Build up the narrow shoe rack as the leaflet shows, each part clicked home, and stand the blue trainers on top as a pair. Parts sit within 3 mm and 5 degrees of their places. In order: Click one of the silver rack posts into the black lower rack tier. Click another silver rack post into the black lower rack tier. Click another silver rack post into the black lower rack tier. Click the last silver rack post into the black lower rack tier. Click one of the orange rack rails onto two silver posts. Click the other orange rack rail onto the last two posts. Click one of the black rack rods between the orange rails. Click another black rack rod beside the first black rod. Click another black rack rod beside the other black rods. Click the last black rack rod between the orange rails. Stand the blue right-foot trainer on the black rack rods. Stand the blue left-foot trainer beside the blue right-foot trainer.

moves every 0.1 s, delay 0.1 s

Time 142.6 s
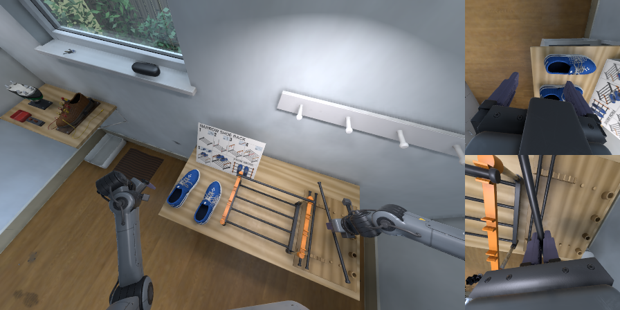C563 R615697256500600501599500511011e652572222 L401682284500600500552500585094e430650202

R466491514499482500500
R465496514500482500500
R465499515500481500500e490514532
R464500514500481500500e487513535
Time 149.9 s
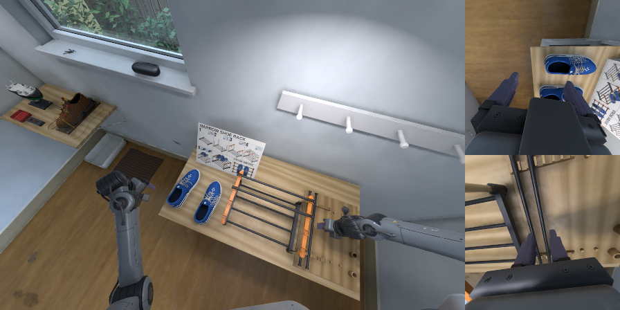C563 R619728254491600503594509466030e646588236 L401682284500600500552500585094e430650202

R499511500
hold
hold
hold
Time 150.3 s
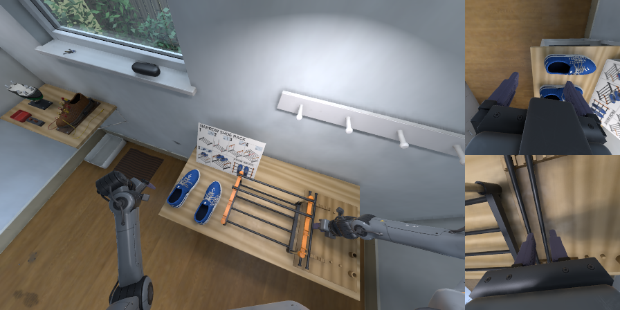C563 R619731254491600503594509467030e645590237 L401682284500600500552500585094e430650202

hold
R498519501
R496537502
R494539501
R497531501500501500500
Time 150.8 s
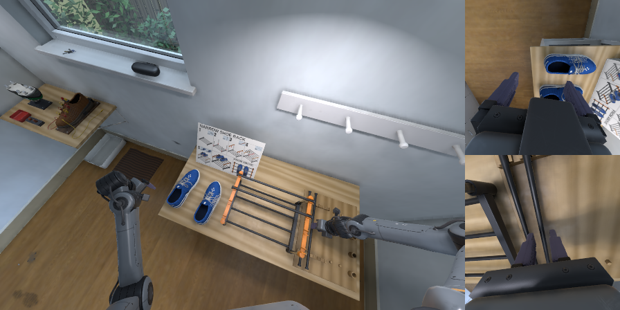C563 R617744255491600503594510467030e638601242 L401682284500600500552500585094e430650202

R500517501
R500505500
hold
hold
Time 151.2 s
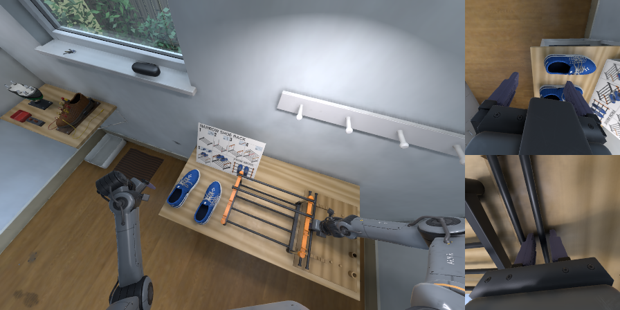C563 R617748255491600503593509466030e636605243 L401682284500600500552500585094e430650202

hold
hold
R500500500500500500470
hold
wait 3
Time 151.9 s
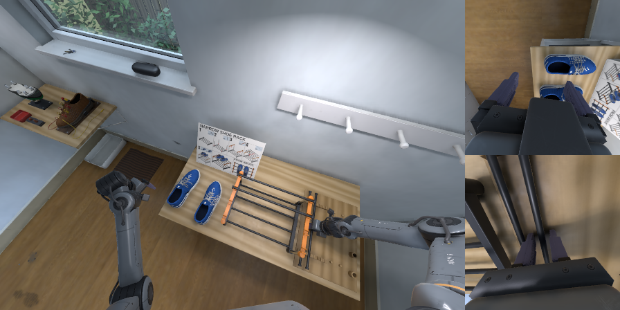C563 R617748255491600503593509466014e636605243 L401682284500600500552500585094e430650202

hold
hold
hold
R501490500
R502473500
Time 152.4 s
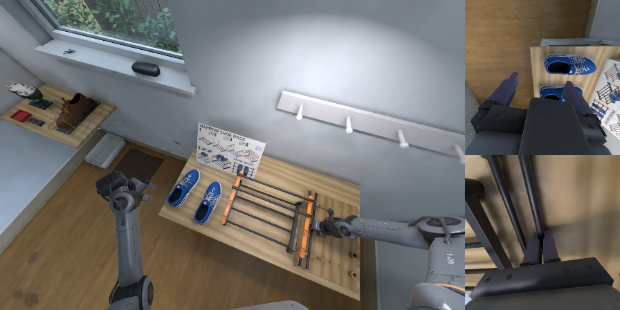C563 R617746255491600503594509466010e637603242 L401682284500600500552500585094e430650202

R505458499
R506449498
R504447498500497501500
R501447499500493500500
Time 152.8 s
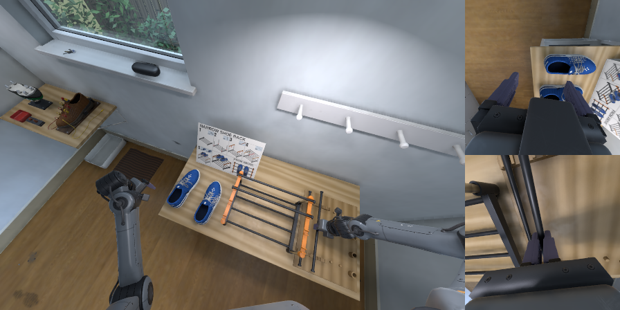C563 R619728254491600503594509466010e647586233 L401682284500600500552500585094e430650202

R499452499500488500500
R495459500501484500500
R491464500501482500500
R486467502501481499500
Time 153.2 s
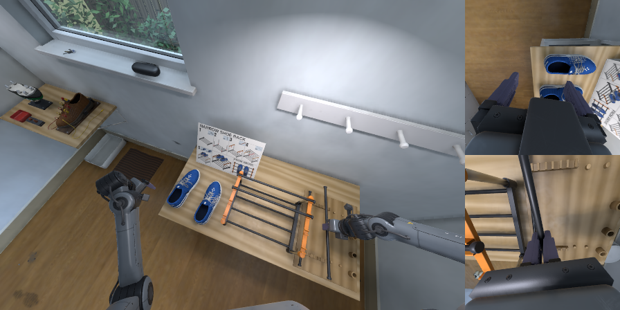C563 R617708254491600503599509486010e652573222 L401682284500600500552500585094e430650202

R480472503501481499500
R474477503500481499500
R470482504500481499500
R467488505501482499500
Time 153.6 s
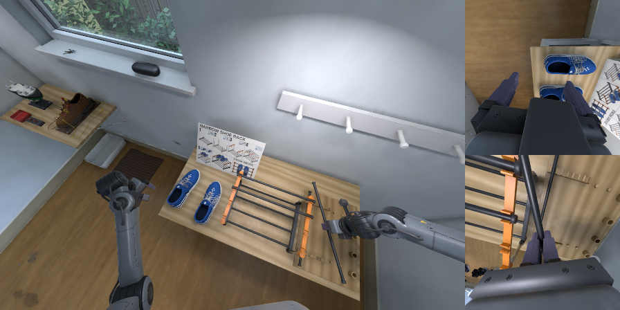C563 R608696255492600502599508515010e652571221 L401682284500600500552500585094e430650202

R465493505501482499500
R464497505500482499500
R465500506500482499500e490516532
R464501506501481499500e488515535
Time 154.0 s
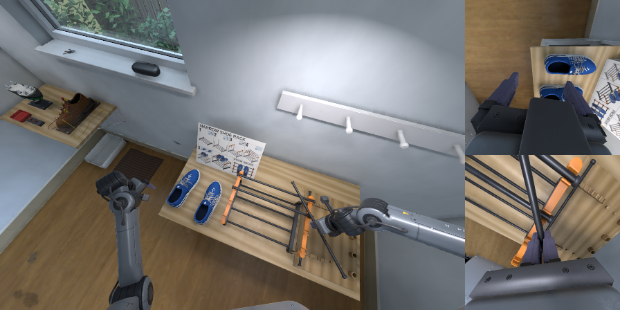C563 R590694257494600500589506546010e649578232 L401682284500600500552500585094e430650202

R465500506501481499500
R465500505500482499500
R464501505500482499500
R464501505501482499500
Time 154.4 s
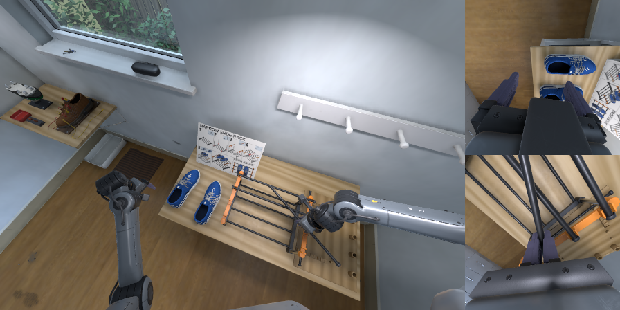C563 R574694260495600500572504569010e641585248 L401682284500600500552500585094e430650202

R465500506501482498500
R465500506500482498500
R463501506500482498500e463513538
R462501505501482498500e459511537
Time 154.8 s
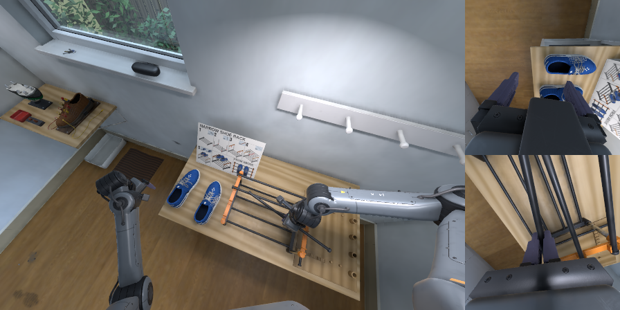C563 R561694262498600500553501585010e627592265 L401682284500600500552500585094e430650202

R463500505501485499500
R467500505500491499500
R478500504500496499500
R490500502500499500500
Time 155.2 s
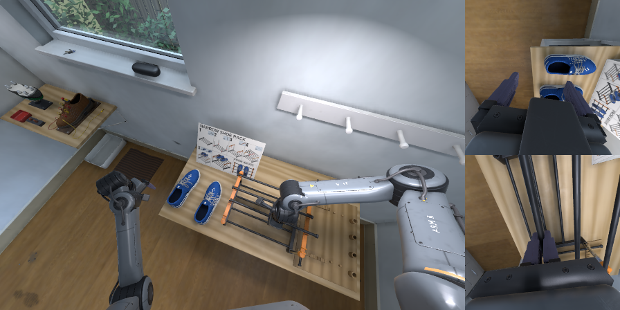C563 R545695264500600500536500593010e612596275 L401682284500600500552500585094e430650202

hold
hold
hold
R501508500
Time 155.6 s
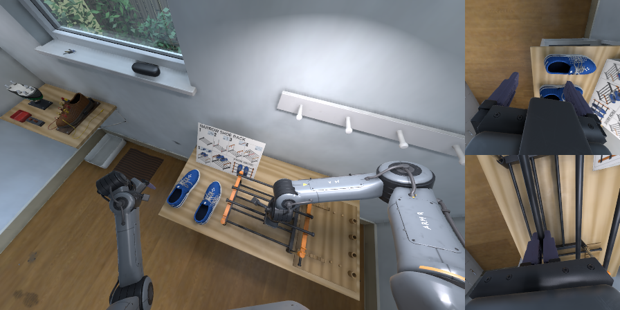C563 R544694264500600500536500593010e611596276 L401682284500600500552500585094e430650202

R502515501
R501515501
R500512500
R499512500
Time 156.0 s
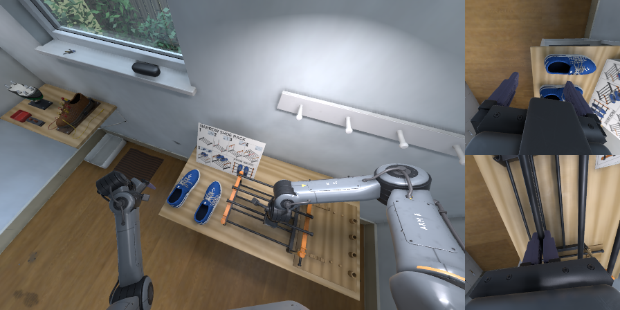C563 R545701264500600500536500593010e611599274 L401682284500600500552500585094e430650202

R500513500
R500512500
R500510500
R500511500
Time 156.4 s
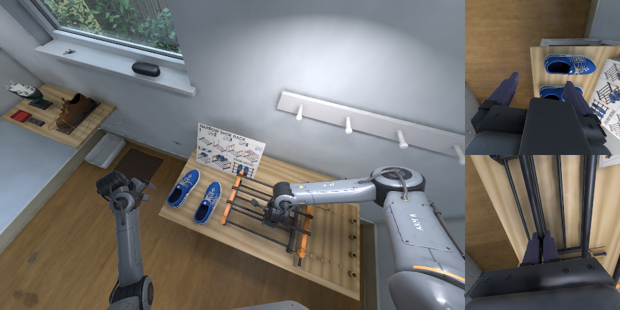C563 R544704264500600500535500593011e610601274 L401683284500600500552500585094e430650202

R501509500
R501501499
R501495499
R501494499
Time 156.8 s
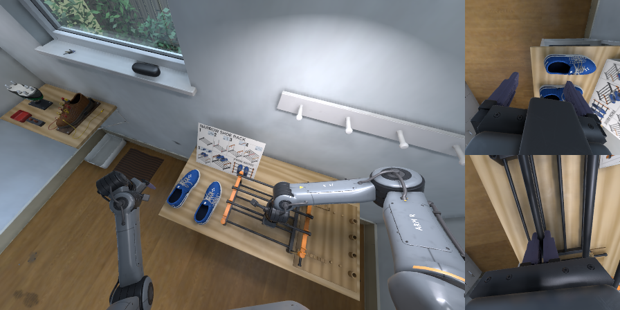C563 R544704264500600500535500593011e611601274 L401683284500600500552500585094e430650202

hold
hold
R500497501
hold
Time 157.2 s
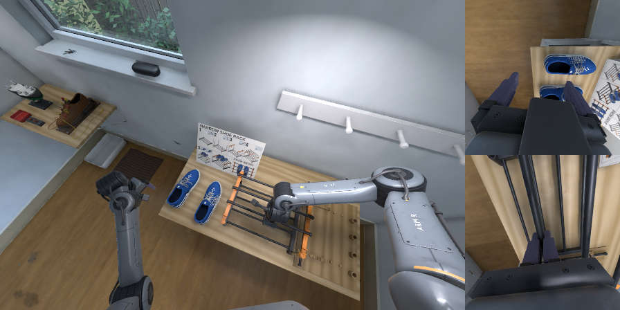C563 R544703264500600500536500593011e611600274 L401682284500600500552500585094e430650202

R500498501500499500519
hold
hold
hold
hold
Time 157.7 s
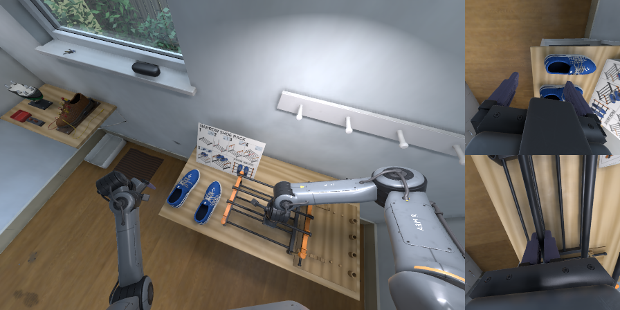C563 R544703264499600500535500594027e611600274 L401682284500600500552500585094e430650202

hold
R502492499
R505476498
R515470498500503500500
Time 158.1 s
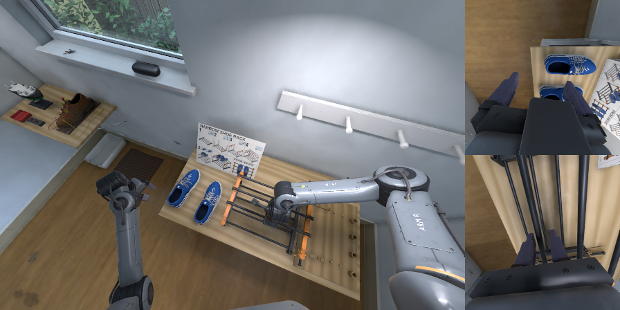C563 R545698264499600500535500594030e613598274 L401682284500600500552500585094e430650202

R532479495501507501500
R541490493501511502500
R537496493500515503500
R531499495500518503500
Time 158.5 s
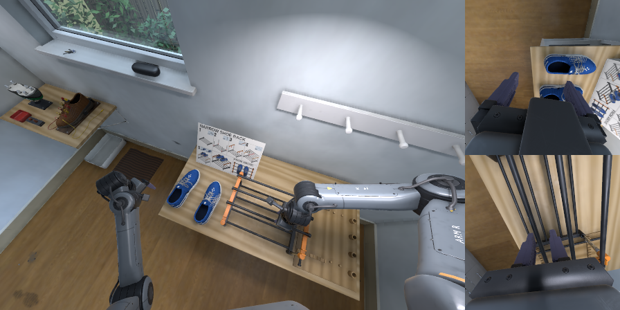C563 R562691262496600502553501585030e630590262 L401682284500600500552500585094e430650202

R529500495500519503500
R529500495500519504500
R529500496500518504500
R529500495500518504500
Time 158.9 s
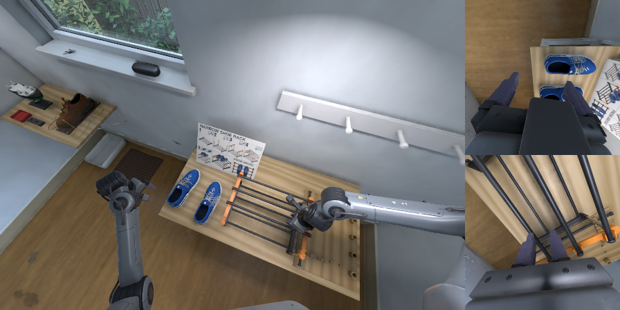C563 R573691260492600503572504569030e643584245 L401682284500600500552500585094e430650202

R528500495500518504500
R529500495499518504500
R529500496499518505500
R529500496499518505500
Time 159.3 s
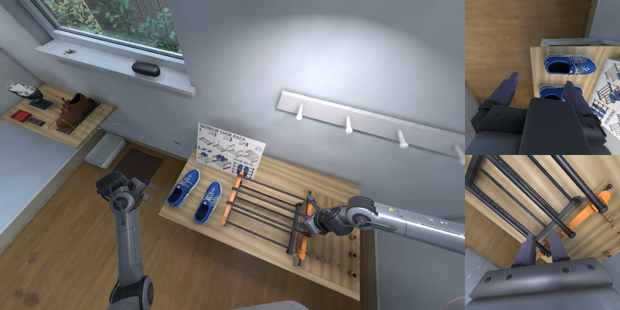C563 R588691258486599505590511543030e650576229 L401682284500600500552500585094e430650202

R529500495499518504500
R528500496498518504500
R528502495498518505500
R529503496498518505500
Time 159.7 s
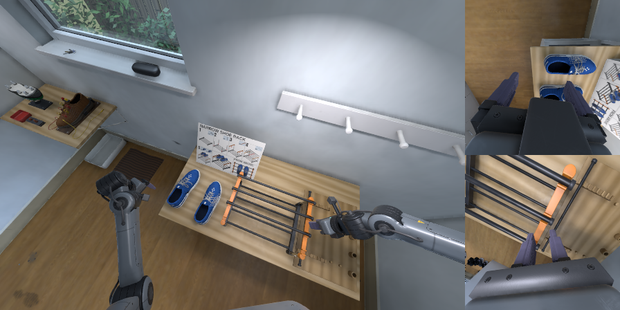C563 R599692256481598507597517519030e652569218 L401682284500600500552500585094e430650202

R529504495498518505500e502492480
R528507495497518505500e501495484 Le500501501
R526510496497518505500
R524515499497517505500
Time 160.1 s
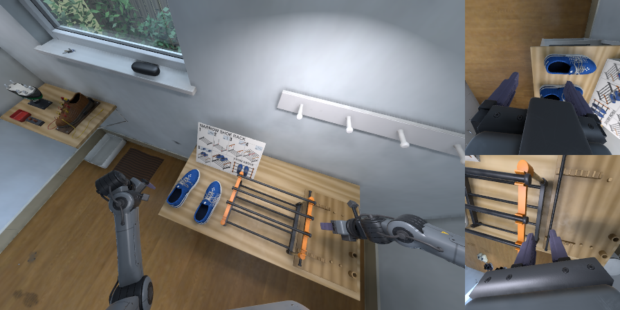C563 R611694254476597509596525491030e653565211 L401681284500600500552500585094e430649202

R522522498496517505500
R515530499497515504500
R507542501498510503500
R498549504499505501500
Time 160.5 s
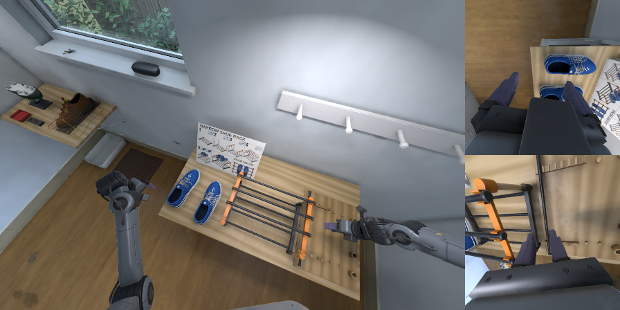C563 R618708254471595510590530470030e652572220 L401682284500600500552500585094e430650202

R490551505500502500500
R487546504
R488536503
R493523503
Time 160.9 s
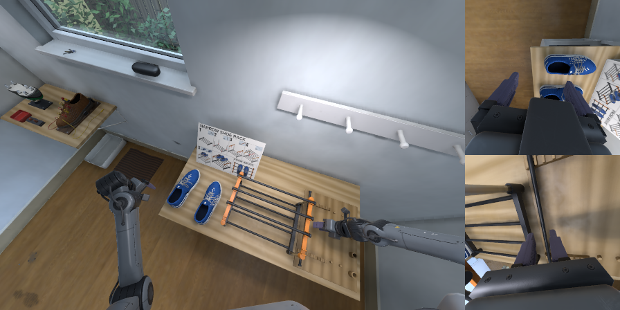C563 R613729256471595510590531468030e646588235 L401682284500600500552500585094e430650202

R497510502
R500502501
hold
hold
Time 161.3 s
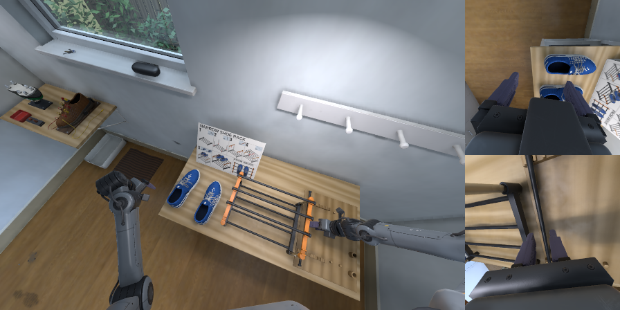C563 R613731256471595510590530468030e645591236 L401682284500600500552500585094e430650202

R494518502
R489535504
R486538503
R491530503500501500500
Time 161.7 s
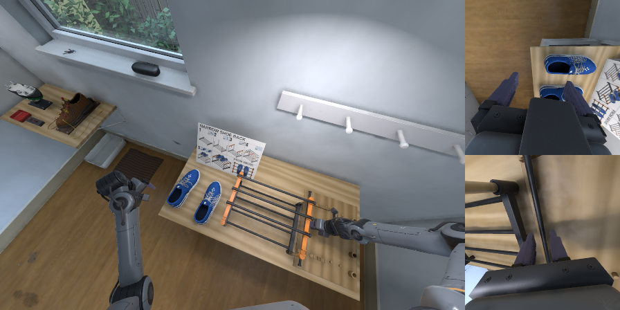C563 R609743258471595510590531468030e639601241 L401682284500600500552500585094e430650202

R496517501
hold
hold
hold
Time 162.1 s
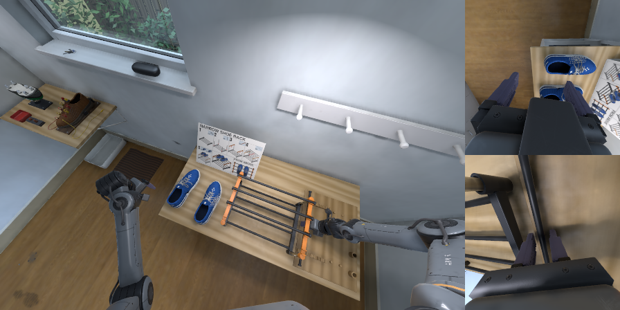C563 R608747258471595511589531467030e636605242 L401682284500600500552500585094e430650202

R500500501500500500470
hold
hold
hold
hold
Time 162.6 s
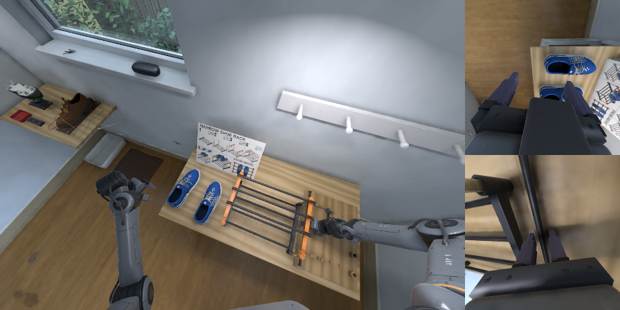C563 R608747258471595510589531467011e636605242 L401682284500600500552500585094e430650202

hold
R501497499
R505483498
R510467496
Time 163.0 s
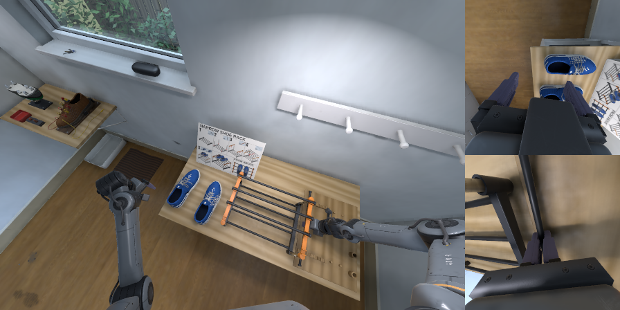C563 R608744258471595511589531467011e638603241 L401682284500600500552500585094e430650202

R515457495
R515453495500499500500
R513451495500496500500
R512451494501493500500
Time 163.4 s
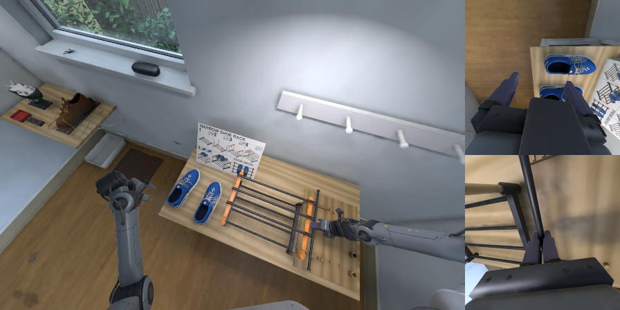C563 R615723256472595510590530470010e648584231 L401682284500600500552500585094e430650202

R509455494502489500500
R504460494502485499500
R497463495503482498500
R491466495503482498500
